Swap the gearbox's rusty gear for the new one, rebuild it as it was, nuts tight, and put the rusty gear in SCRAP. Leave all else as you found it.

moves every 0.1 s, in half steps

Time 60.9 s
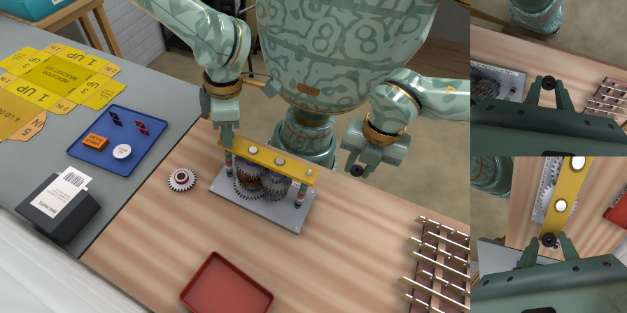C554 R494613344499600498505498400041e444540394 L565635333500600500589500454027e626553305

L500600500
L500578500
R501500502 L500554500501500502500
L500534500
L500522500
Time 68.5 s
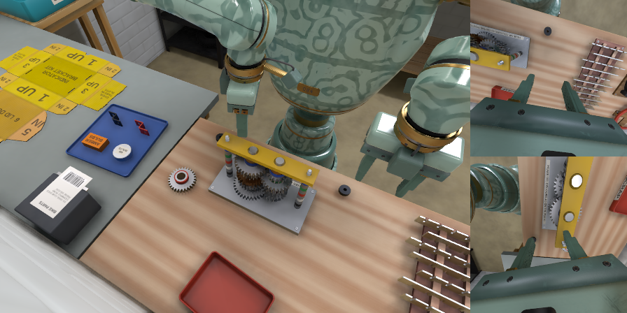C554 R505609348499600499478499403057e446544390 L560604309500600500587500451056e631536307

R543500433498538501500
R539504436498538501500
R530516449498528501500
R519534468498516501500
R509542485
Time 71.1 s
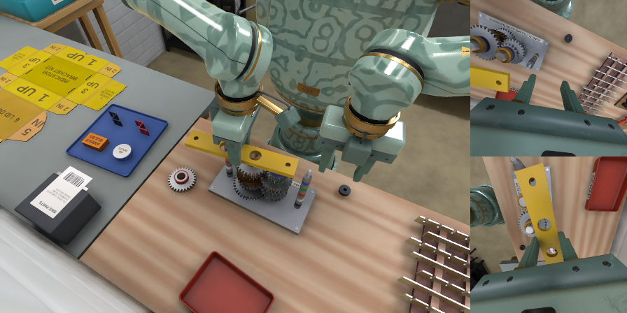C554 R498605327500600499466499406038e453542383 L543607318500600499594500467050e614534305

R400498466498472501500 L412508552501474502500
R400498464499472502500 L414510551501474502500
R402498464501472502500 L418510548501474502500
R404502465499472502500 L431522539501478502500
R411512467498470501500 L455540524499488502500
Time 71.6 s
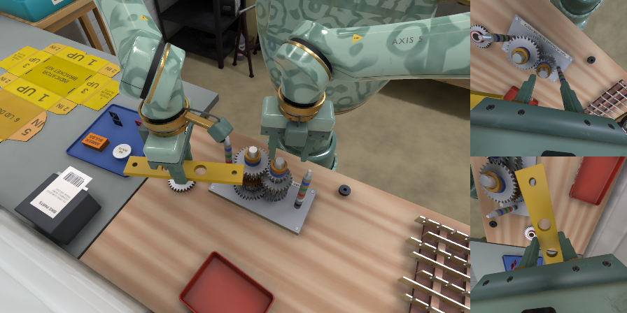C554 R472606317499600498491498400038e450541386 L523611329500600500599500488050e590533308

R427534474498468501500 L476554512499494502500
R454560481501468502500 L493558504
R477584490501470502500 L500550500
R492598494499470502500 L500534500
R499604498498474501500 L501520502500500500500
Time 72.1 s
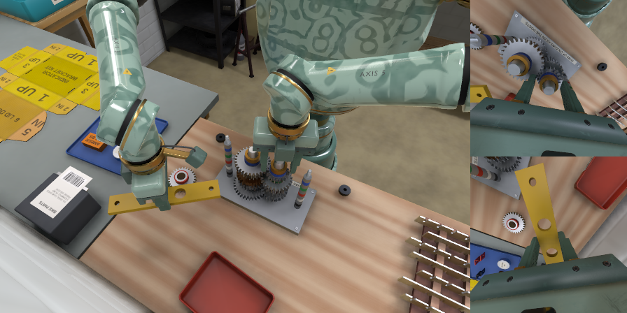C554 R462625313499600498519499402038e451551384 L521624330499600499599500489050e584541308

R502604501498480501500
R504602501498488501500
R504596499
R502578499500498500500
R504556499
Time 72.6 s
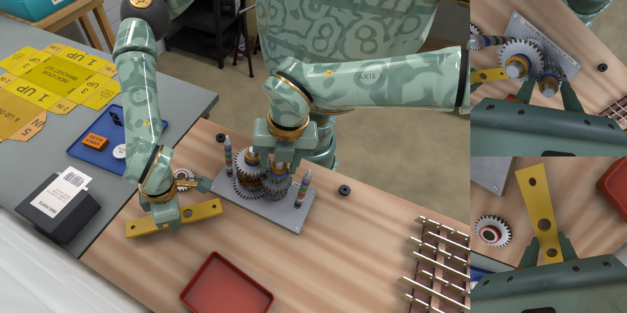C554 R462649313499600498526499404038e457567381 L521624330500600499599500489050e584541308

R502536501
R502522501
R501514502
R502504499
hold
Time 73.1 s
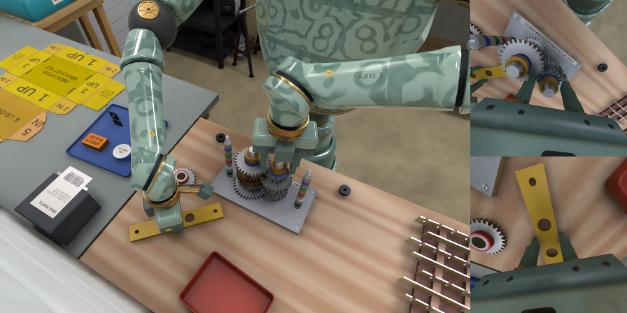C554 R462654313499600498526498404038e459571381 L521624330500600499599500489050e584541308

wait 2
R501500502500500500513 L500498500500500500460
L500498500500500500460
L500500500500500500460
R500498500
L501498502
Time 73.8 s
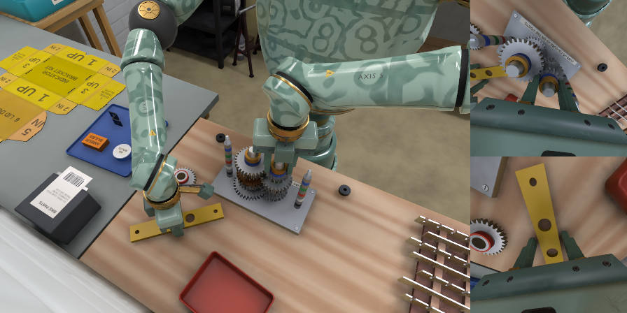C554 R462654313499600498526499404051e459571381 L521624330500600499599500489036e584541308

R500498500
R500490500 L500490500
R501478502500498500500 L500478500
R501458502500496500500 L501454502
R501434502500492500500 L501430502
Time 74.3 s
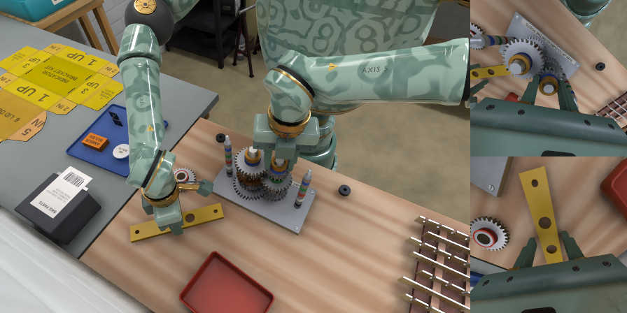C554 R462650313499600498528499404051e457568381 L521620330500600500599500489036e585538308

R501414502500490500500 L506420498
R503400503500488500500 L515428496500496500500e527460501
R503394503500488500500 L538448488500486500500
R501392502500486500500 L566474477500476500500
R508396506500486500500 L589492469500468500500
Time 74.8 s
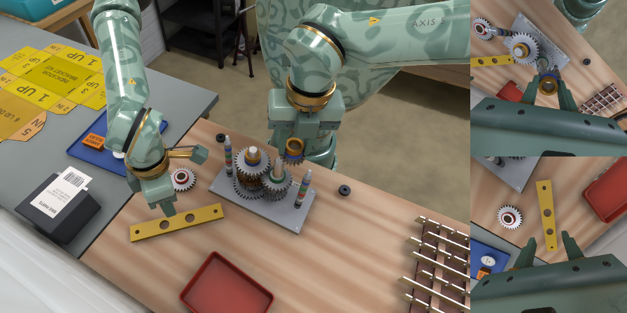C554 R463624313499600498538498407051e451552384 L528605328499600499600501498036e595529308

R519402510502486499500e489446515 L601498466500464500500
R541426522502486499500 L603500467499462498500
R563454535500486500500 L599504468499462498500
R581478543500486500500 L580518473499464498500
R593492548502488499500 L555542482500466500500
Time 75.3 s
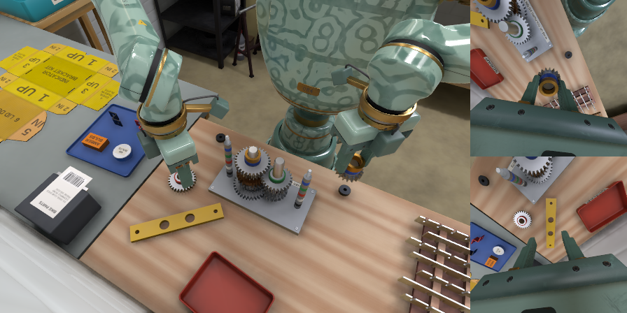C554 R475608320499600497549498413051e448541388 L553607319499600499595501531036e620528307

R596498550502488499500 L532568489499468498500
R596502550502488499500 L513592495500468500500
R596502550502486499500 L502604499500476500500
R595502548501488498500 L501608502
R579512541499490498500 L502606501
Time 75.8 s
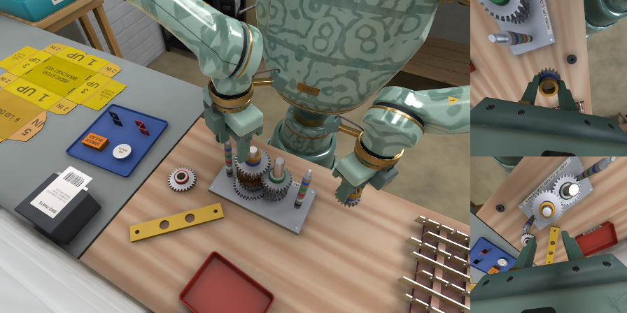C554 R499608332499600498559499419051e451540385 L557630318500600499586500551036e619541304

R555532529500492500500 L500600500
R531550517 L500584500
R514560507 L498560501
R505556503 L499540502
R500540500 L501526502
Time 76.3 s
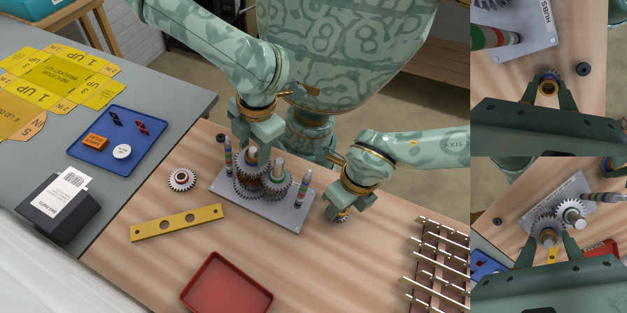C554 R507620336499600498562499421051e454547382 L557650317500600499586501551036e614554303

R500522500 L501514502
R501510502 L500504500
hold
hold
hold
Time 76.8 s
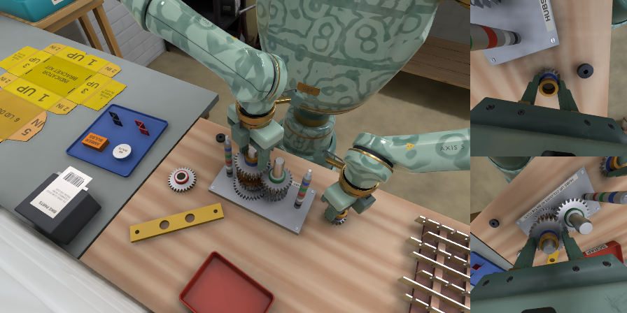C554 R507623336499600498562499421051e454549382 L557652318500600499586501551036e614555303

R500498500500500500460 L500502500500500500514
R500498500500500500460
R500498500500500500464
R500498500
hold
R500496500 L500498500
R500488500 L500490500500502500500
R500476500 L500480500500506500500
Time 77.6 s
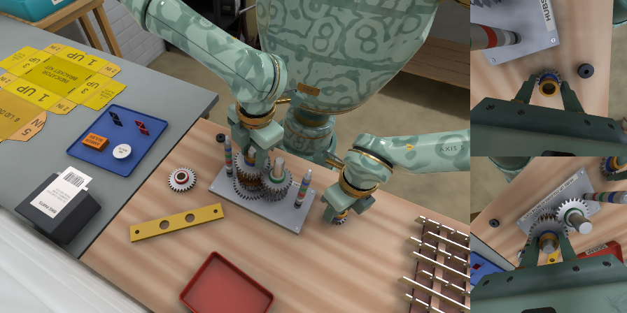C554 R507623336499600498562499421036e454548382 L557652317500600499586500551050e614555303

R500454500 L501460502500514500500
R501430502 L501438504500522500500
R495420505500502500500 L501418502500530500500
R488426511500504500500e485462521 L501408502500536500500
R468448527500512500500 L501402502500538500500
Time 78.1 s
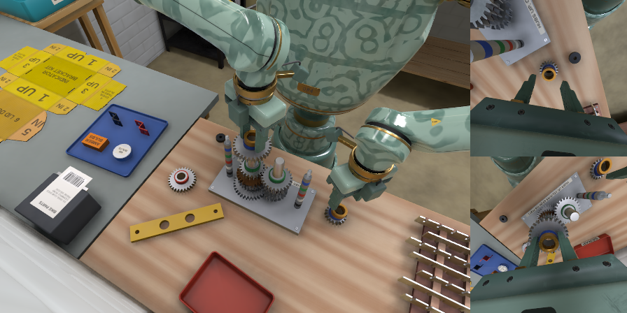C554 R506608337499600498561499420036e452539384 L557635317499600499595501531050e619544304

R446470545500524500500 L499398502499538498500
R429488562500532500500 L495404503501536498500
R421494570500536500500 L487416505501536498500
R419500571502538499500 L474434511502536499500
R422504566502536499500 L453458518500534500500
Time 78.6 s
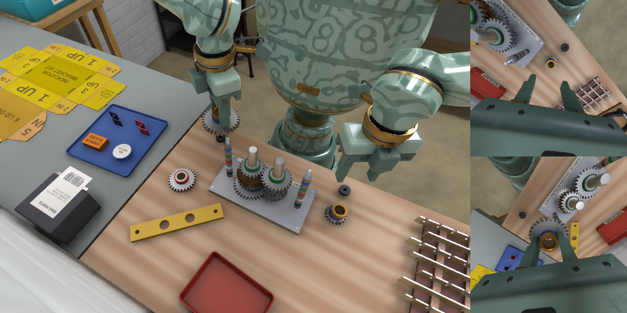C554 R488604352499600497537498407036e438538403 L554612319500600500600500498050e621532306

R436518554502536499500 L430480524500536500500
R454540539500534500500 L415492530500536500500
R474566521501534502500 L410498534500536500500
R492588508501532502500 L407500532500538500500
R501602502502524499500 L415504530500536500500
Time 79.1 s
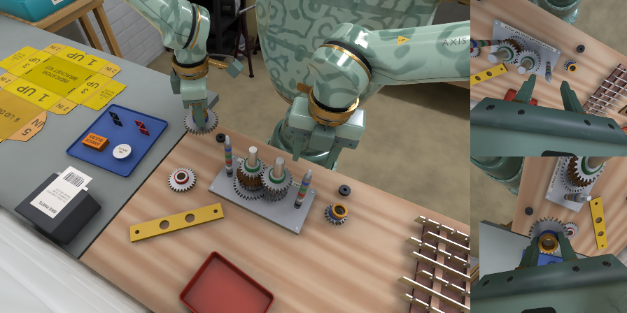C554 R478618360499600498506498400036e432547414 L532609326500600500594499465050e598531307

R502606501 L428512525501530502500
R501604502 L449532519501520502500
R502598499498500501500 L474560511501510502500
R502582499 L490576503
R504558499 L500576500
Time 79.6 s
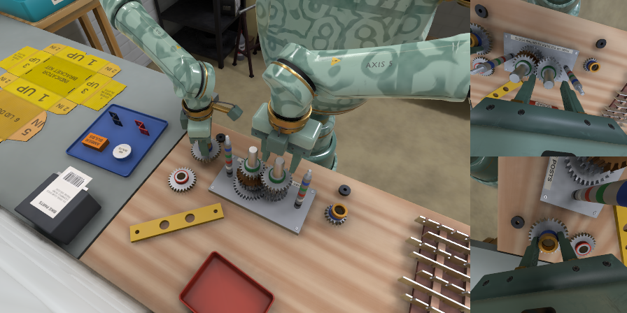C554 R478645360499600498501498400036e434562411 L521621330500600500587500451050e585540308

R502536499 L502560499
R500522500 L502542501
R501512502 L502524501
hold
hold
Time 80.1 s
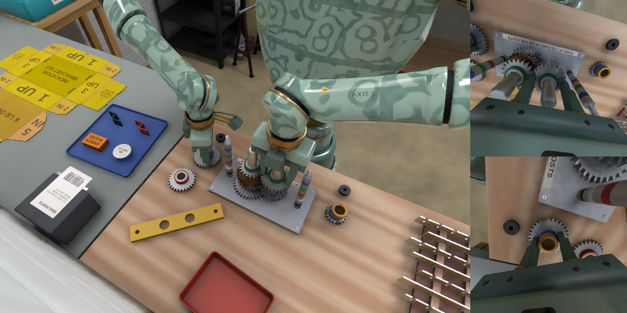C554 R477651360499600498501498400036e435566410 L521631330500600500587500451050e584547308

hold
hold
hold
L499498498
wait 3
R502502499500500500514 L501498502500500500460
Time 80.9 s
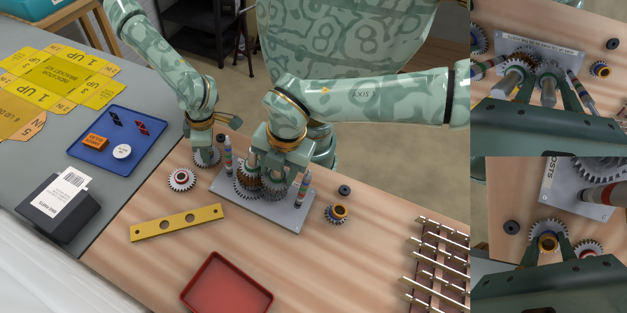C554 R478651360499600498501498400036e435566410 L521630330500600500587500451050e584547308

L501498502500500500460
L501500502500500500460
L502500499500500500490
L502498499500500500490
R501498502 L502498499500500500490
R501490502500498500500 L500490500
R500480500500494500500 L500480500
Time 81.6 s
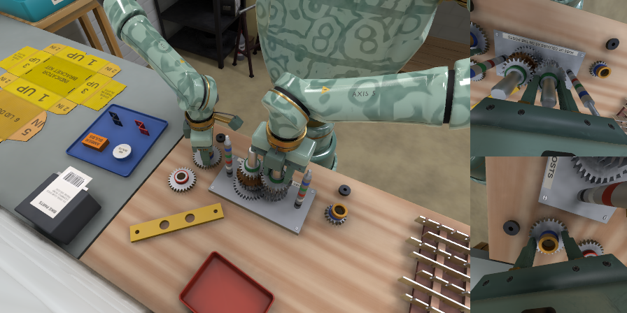C554 R478651360499600498502498400050e434566410 L521630330500600500587500451036e584547308

R500460500500486500500 L501456502
R501438502500476500500 L502432501
R501418502500470500500 L502410501
R502406501500466500500 L502402499
R502400501500462500500 L510416489
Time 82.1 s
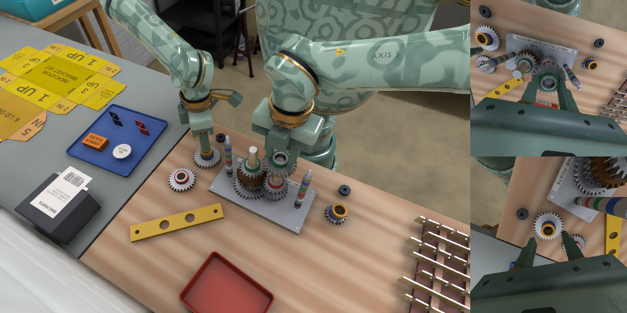C554 R478634360499600498523498403050e432554412 L521613330500600500587500451036e587535309

R502398501500462500500 L522444474
R504404499500464500500 L537470453
R509416494502464499500 L551486433
R524434481502464499500 L562494422
R543456466501464502500 L567498416
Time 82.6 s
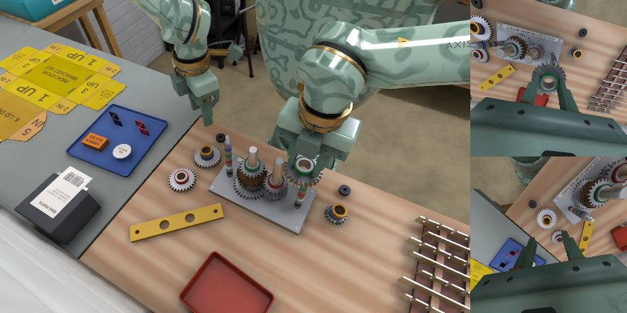C554 R480611359500600498554498416050e433540412 L531605316500600500587500451036e601532306

R558478454501464502500 L565500417
R570492443500464500500 L562506420
R575498439499464498500 L550522437
R577498437500464500500 L533550458
R572502442500464500500 L515576479
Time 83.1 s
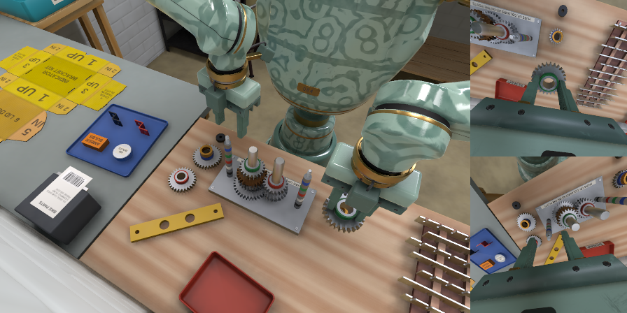C554 R498608344499600499578500438050e445537392 L545611299500600500587500451036e615538304

R560510451499470498500 L506592492
R541532467498478499500 L501600502
R522560482 L499604504
R509576494 L499602502
R502574499 L499594502
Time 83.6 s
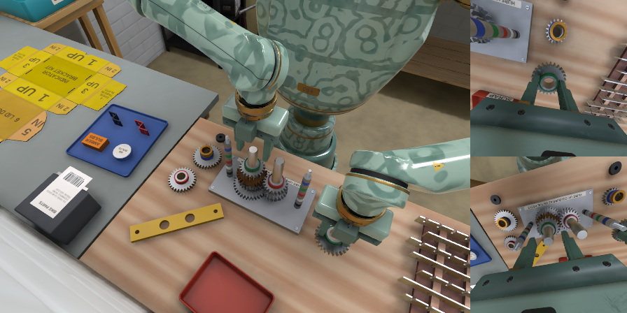C554 R508619336500600498588500452050e454544382 L546637297500600500587500451036e613554303

R499560502 L497576505
R499542502 L497554505
R501524502 L499534504
L499522502
R501500502 L501512502
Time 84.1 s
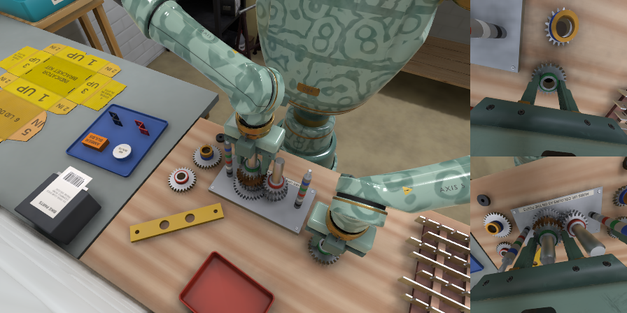C554 R507629336500600498587499452050e455550381 L546651297500600500587500451036e610563304

hold
L501500502
hold
hold
R500500500500500500460 L501502502500500500514
R500500500500500500460
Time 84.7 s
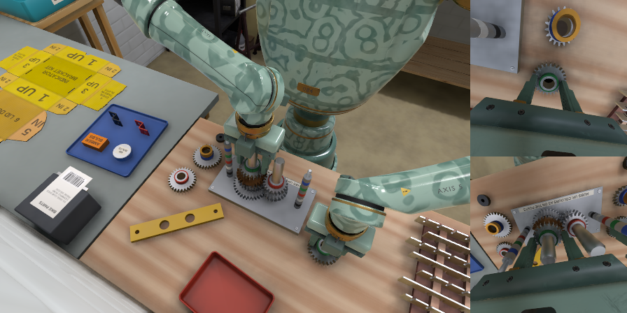C554 R507629336500600498587499451037e455550381 L546652297500600500587500451050e610563304

R501498502500500500460
R501498502500500500490
R501498502500500500490
R500496500500500500490 L500496500
R500488500 L500488500498500501500
R502476499 L500478500496500501500
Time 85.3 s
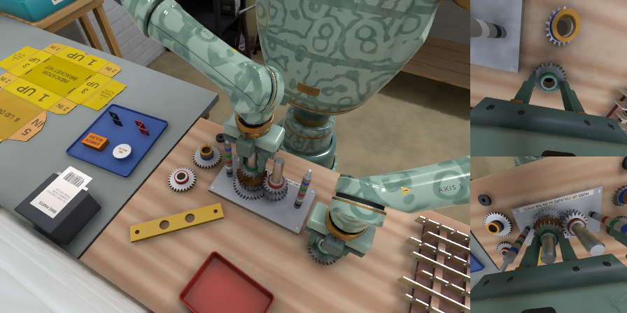C554 R507628336500600498587499451036e455550381 L546651297500600499587500451050e610563304

R502456501 L500456500495500503500
R501430502 L498430499491500506500
R501412502 L498406499487500507500
R498402501 L498394499486500508500
R485420500 L499390498484500508500
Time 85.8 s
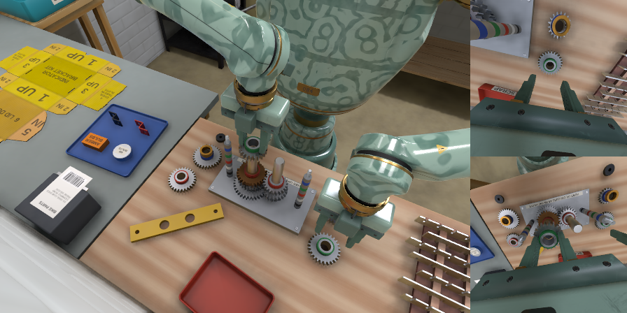C554 R507609336500600498587499452036e454539383 L545630297493599489587500451050e616552303

R462446496500504500500 L498388499484500508500
R434474492500508500500 L489400507486500508500
R410488488500510500500 L475422523486500508500
R395496486500510500500 L455448543486500508500
R391498485500510500500 L438474564484500508500
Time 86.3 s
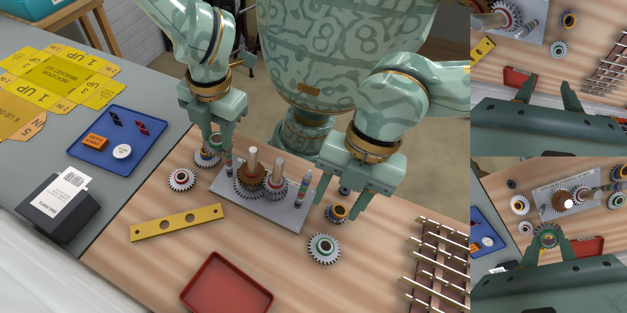C554 R486604333500600498584499445036e447535391 L539609302486596475587500451050e617539304

R391498485500510500500 L427492577484500508500
R391498485500512500500 L424498582484500508500
R393498485499512502500 L425498584486500508500
R393504485499512502500 L427498583486500508500
R399520487498512501500 L428498581484500510500
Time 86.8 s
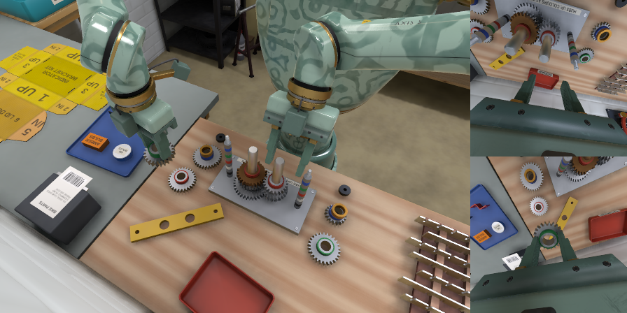C554 R458605329500600498578499437036e441536399 L519609323479590461587499451050e591534308

R408544489500514500500 L428498579486500510500
R429568490501514502500 L437508568487500507500
R454588491499512502500 L456528547491500506500
R480602495499512502500 L478556526
R495606497500512500500 L493584512499500502500
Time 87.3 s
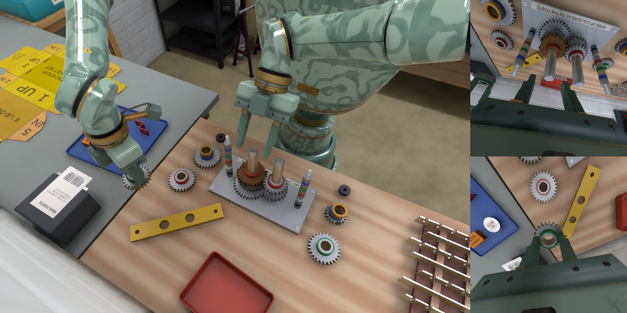C554 R444626327500600498570499428036e440548397 L507617336475585454587500451050e569536317

R502604499500510500500 L501594502
R504600501498510501500 L502586501
R506584500498508501500 L502564501
R506560498 L502542501
R506538498 L502524501
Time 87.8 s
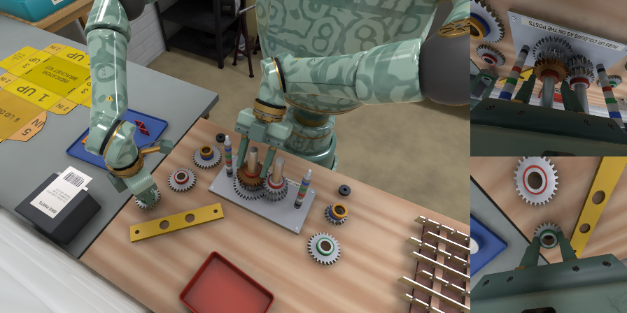C554 R444648326500600498565499424036e443562394 L507635336475585454587500452050e565550318

R504524501
R502514501
hold
hold
hold
R500500500500500500525 L500500500500500500460
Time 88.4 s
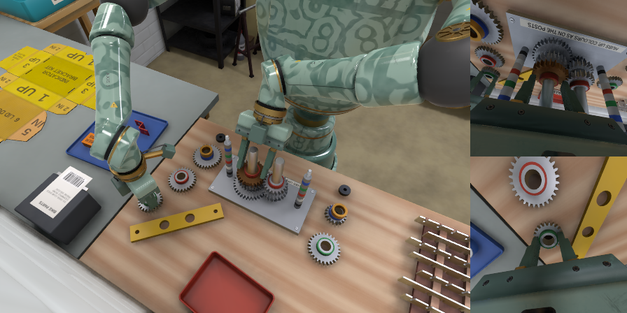C554 R444651326500600498565499424036e444565393 L507635336475585454587500451050e565551318

L500500500500500500460
L502500501500500500460
L502498501500500500490
R502498501 L502498501500500500490
R502496501 L502496501500500500490
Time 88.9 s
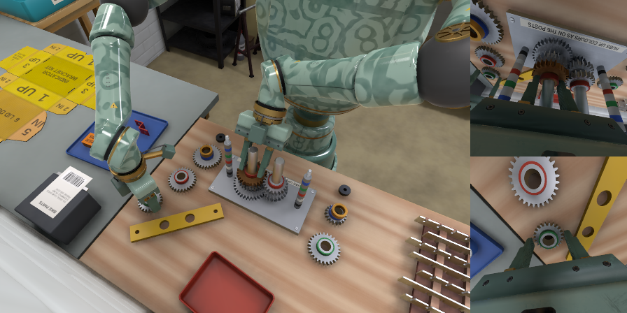C554 R444651326500600498565499424061e444565393 L507635336475585454587500451036e565551318

R500488500 L502488501
R500480500 L502476501
R502462501 L501450502
R505442503 L501418502
R506432507499500502500 L501396502
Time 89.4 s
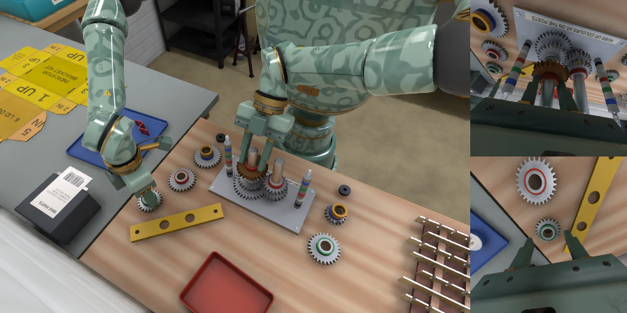C554 R444642326499600498565499424061e443560394 L507626336475586455587500451036e566546317

R511440512497500503500 L503372503
R524458521494498508500 L502376499
R540476535488496516500 L499398490498502501500
R553490546481494523500 L493432467
R560498548480494526500e481488532 L488472437498504501500
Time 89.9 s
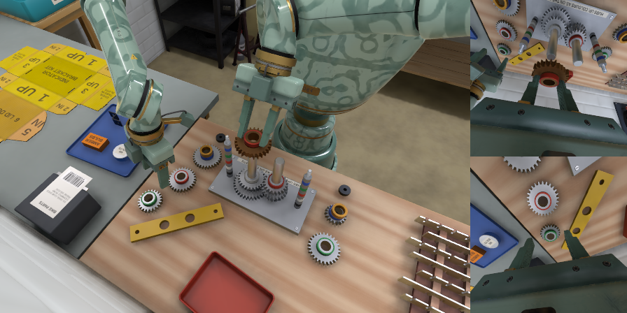C554 R453634334486598486568499426061e437551402 L506602332474585454587500450036e573528316

R557506543481494523500 L478506407498506501500
R546514534482496519500 L475512395500508500500
R533522524487496514500 L476504393500508500500
R521532515 L477496394500508500500
R510534508 L477498394500506500500
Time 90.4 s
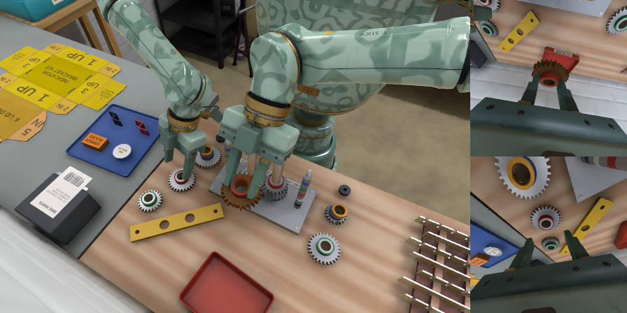C554 R462640340475593475570500429061e436553404 L499604304472586457583499444036e582538310

R502528501 L476500393499506502500
R501518502 L477504394499508502500
L478514398498510501500
L480534406500510500500
L482562424500510500500
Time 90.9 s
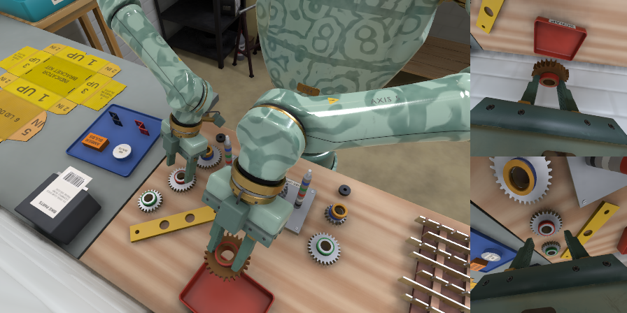C554 R462643341475593475570500429061e436556403 L493609278468586459579500438036e582548308

L488586445498508501500
L492600471499508502500
L496600491499508502500e485558512
L501594502500506500500e485550514
L500576506500504500500e487542514
